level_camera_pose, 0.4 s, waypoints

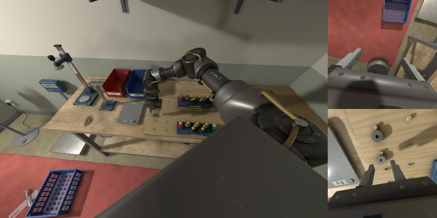R -73 633 488, 0 100 0, 100 0 -9, 44. L -865 488 -126, -1 100 1, 9 -1 100, 110. Base. Head -32 52. Camera 702, -1 78 63, 100 1 0
R482658372500600500600500491044 L284622219499600501509499600110 B500500500 E500500

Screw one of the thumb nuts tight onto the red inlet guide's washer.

R481668372499600500600501491044 L284622219498600501509499600110
